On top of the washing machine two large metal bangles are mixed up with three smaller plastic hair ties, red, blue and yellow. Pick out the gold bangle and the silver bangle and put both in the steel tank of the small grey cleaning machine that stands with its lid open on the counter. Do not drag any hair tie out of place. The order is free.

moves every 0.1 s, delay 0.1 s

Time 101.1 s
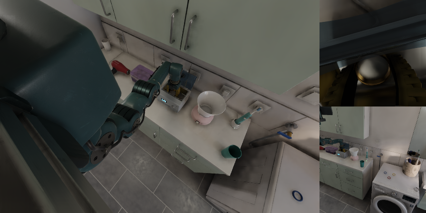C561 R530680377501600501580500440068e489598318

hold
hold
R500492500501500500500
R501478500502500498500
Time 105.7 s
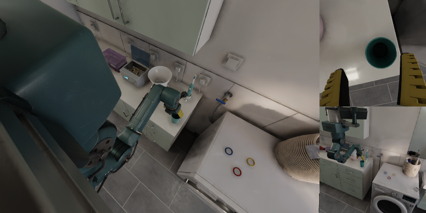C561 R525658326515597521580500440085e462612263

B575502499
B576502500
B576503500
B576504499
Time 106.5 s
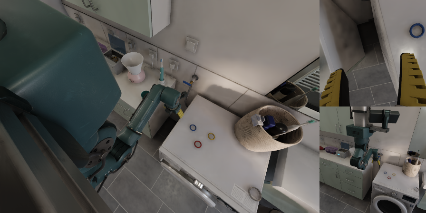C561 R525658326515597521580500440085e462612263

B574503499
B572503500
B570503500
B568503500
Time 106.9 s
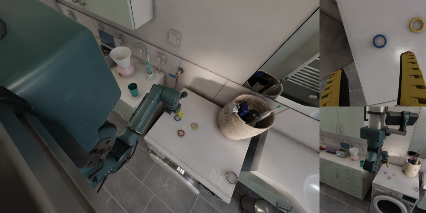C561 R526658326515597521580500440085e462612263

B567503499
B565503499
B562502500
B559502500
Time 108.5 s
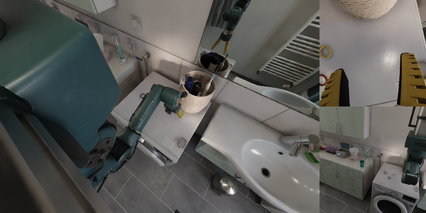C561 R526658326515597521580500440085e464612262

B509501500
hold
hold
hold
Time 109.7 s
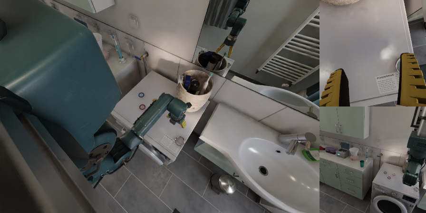C561 R531670309508599512580500441085e464614260

R515529459493500505500
R514528459493500504500
R512525465494499503500
R509520473495499503500
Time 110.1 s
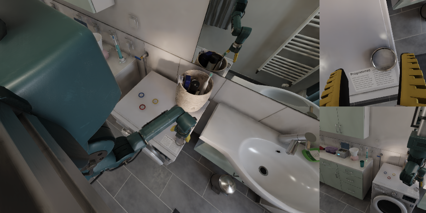C561 R537681294502600504580501441085e466615262

R505510485
R502503494
hold
hold
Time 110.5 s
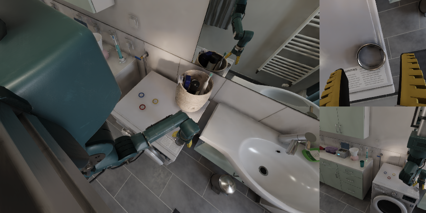C561 R539685288500600500581501441085e469617263

hold
hold
R500512503499501500500
R499523505
R499524503
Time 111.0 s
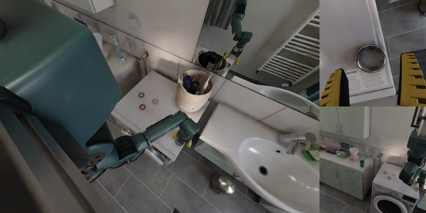C561 R538688289500600499580500441085e469617264

R500518501500500499500
R500512500
R499508500500500500460
R500504500500500500460
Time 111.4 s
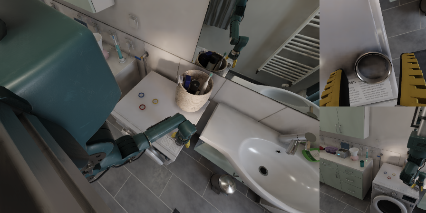C561 R538695289500600499580499441085e470619264

R501502500500500500460
R500501500500500500460
R500500500501500500466
R501500499500500499500
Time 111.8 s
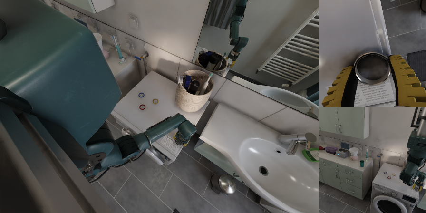C561 R538696289500600500580500441053e470619265

R500501499
hold
hold
R499486501
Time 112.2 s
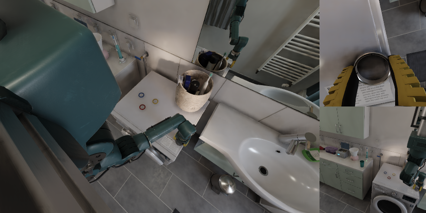C561 R538696289501600499580499441053e470619264

R497471503
R493461512502500499500
R488461522503500499500
R482467531504500498500
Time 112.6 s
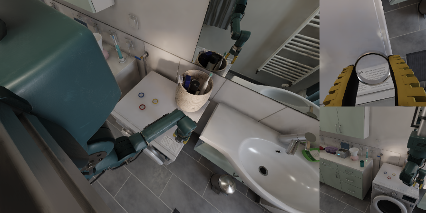C561 R536684293502600501580499441053e467617263

R479473537505500497500
R476478540506500497500
R477479542506499497500
R476479542506499497500
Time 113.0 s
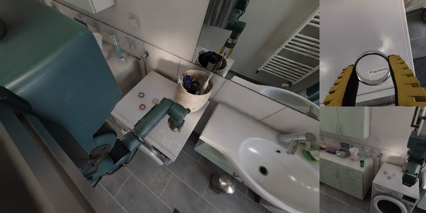C561 R526671310508599509581499441053e463614259

R476479541506500497500
R476479541506500497500
R477479541506500497500
R479480538506500497500
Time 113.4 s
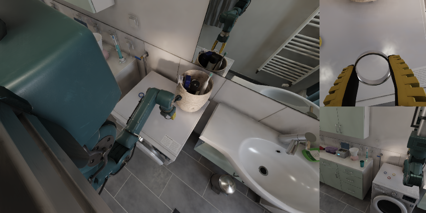C561 R516662328513598516581499441053e464613259

R482484531505500498500
R489491519
hold
R500500500
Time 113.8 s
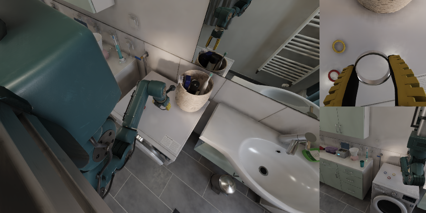C561 R511658337515597521581500441053e465613261

Re499495497
hold
hold
hold
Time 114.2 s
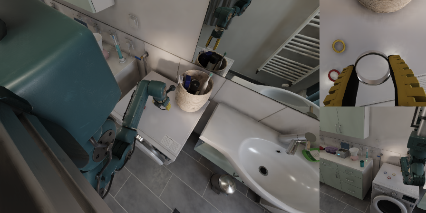C561 R511658337515597521581500441053e465612261

B498500500
B493500500
B488499500
B484499500
R500500500500500499500 B480499500
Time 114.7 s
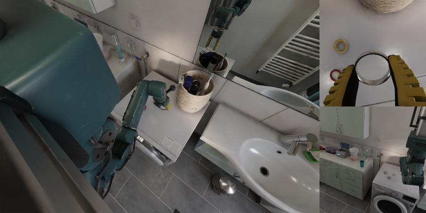C561 R511658337515597521581501441053e465612261

B475499500
B470499499
B466499499
B462498500
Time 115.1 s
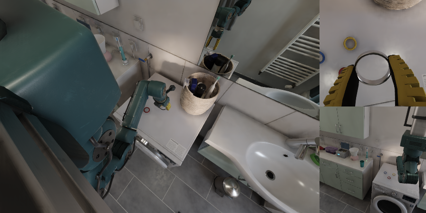C561 R511658337515597521581500441053e463612262

B458498500
B454498500
B451497499
B447497499
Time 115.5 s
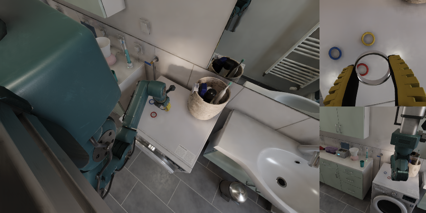C561 R511658337515597521581500441053e463612262

B444498499
B441497500
B438497500
B435497499
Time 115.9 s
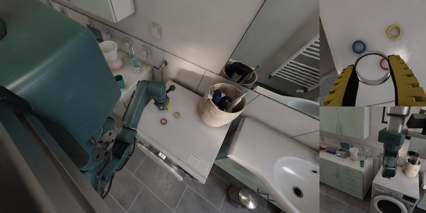C561 R511658337515597521581500441053e462612263

R500499501 B433497499
B431496499
B429496500
B427497499
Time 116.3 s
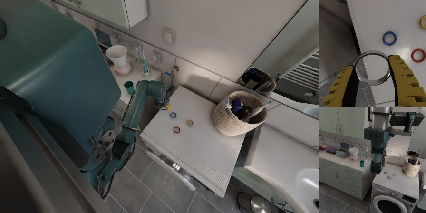C561 R511658337515597521581500441053e465612260

B426496499
B425495499
B425496500
B424497500
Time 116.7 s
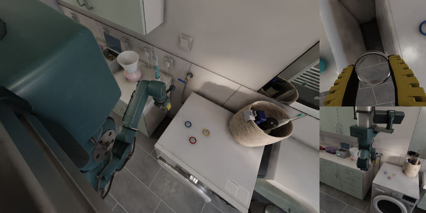C561 R511658336515597521581500441053e462612263

B424496499
B424495499
B425496499
B426496499
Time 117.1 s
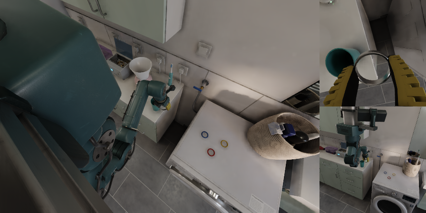C561 R511658337515597521581500441053e465612261

B427496499
B428496499
B429496500
B431496500
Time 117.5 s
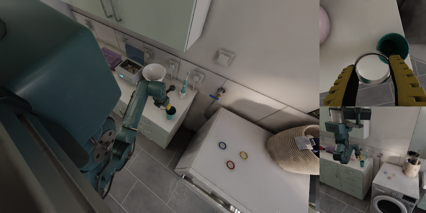C561 R511658337515597521581500441053e462612263

B433496499
B436496499
B438496499
B441497500
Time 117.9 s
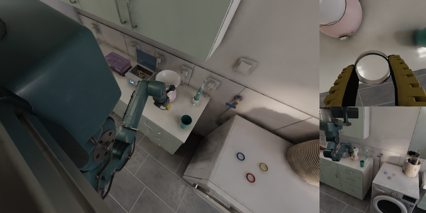C561 R511658337515597521581500441053e465612261

B445497500
B448496499
B451497499
B455498500
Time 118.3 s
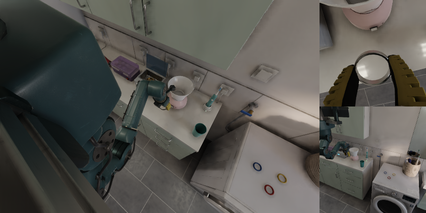C561 R511658337515597521581500441053e465612261

B459497500
B463497499
B467498499
B472499500
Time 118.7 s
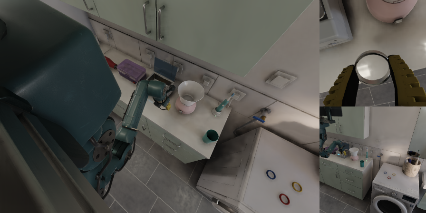C561 R511658337515597521581500441053e465612261

B476499500
B480498500
B485499500
B490500500
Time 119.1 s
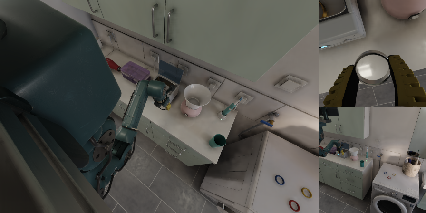C561 R511658337515597521581500441053e465612261

B494499500
hold
hold
hold
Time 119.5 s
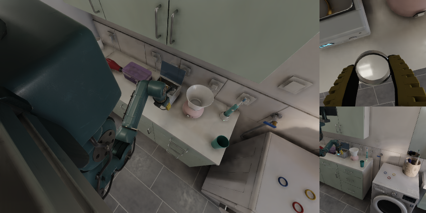C561 R511658337515597521581500441053e465612261

hold
hold
R503500514
R506499530499500501500
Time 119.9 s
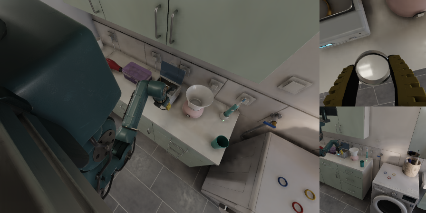C561 R511658337515597521581500441053e466613263

R509498543
R509499547499499501500
R510500549
R510499550499499500500
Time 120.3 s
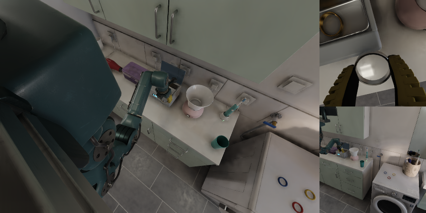C561 R514658352514597519581500441053e470612277

R510499550499499501500
R509500549499500501500
R508509540497500503500
R506518530494499505500
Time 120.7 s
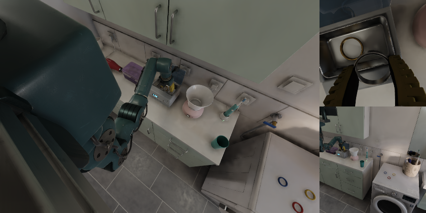C561 R519658376512598516581500442053e478604303

R504524517492499506500
R501525507491500506500
R499526499492500506500
R499522499495500504500
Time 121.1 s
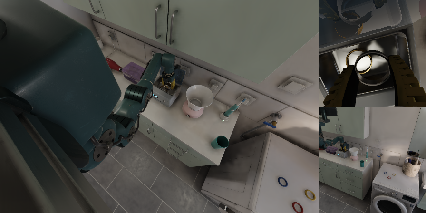C561 R520667382504600505582500442053e482598315

R500519499497500502500
R500516500
R500509500
hold
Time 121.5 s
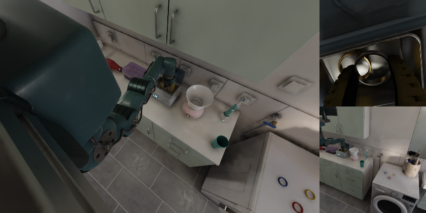C561 R520676382500600500582500442053e484596320

R500500500
hold
R500500500500500500520
hold
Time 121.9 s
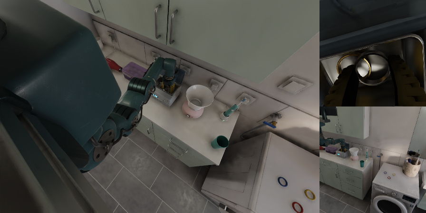C561 R520676382500600500582500442053e484596320

hold
hold
R500498500
R500485500503500498500e496512488
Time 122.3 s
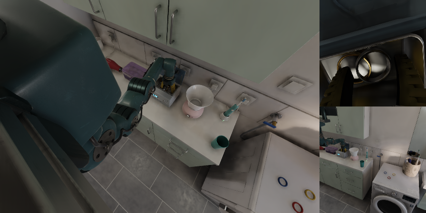C561 R520676382500600500582500442070e484596320

R500470500506500496500e491519478
R496464494509500494500
R492463489511500492500
R482475474509500494500
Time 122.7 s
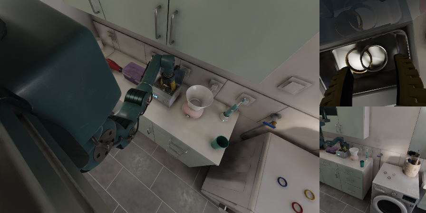C561 R519664381507599511582500442070e480603311

R474487462506500496521
R469496454503500498500
R468498453502500498500
R470499457502500498500
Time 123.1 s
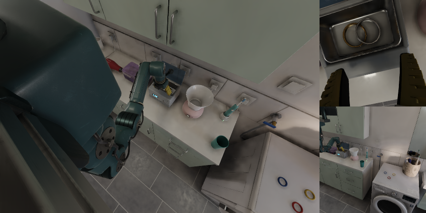C561 R508659365513597519582501442090e472613289

R473500462502500499500
R483500476
R493500490
hold
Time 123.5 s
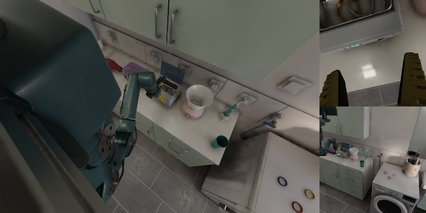C561 R499658352515596522582501442092e466616270

hold
hold
hold
hold
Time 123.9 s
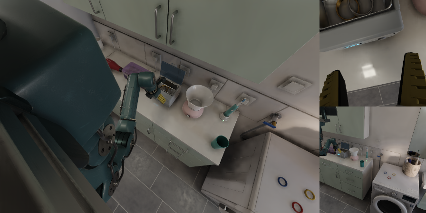C561 R499658352515597522582501442092e466616270

hold
hold
hold
hold
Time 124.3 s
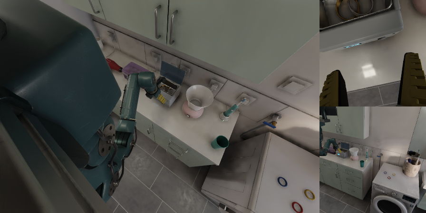C561 R499658351514597521582501442092e466616270

done
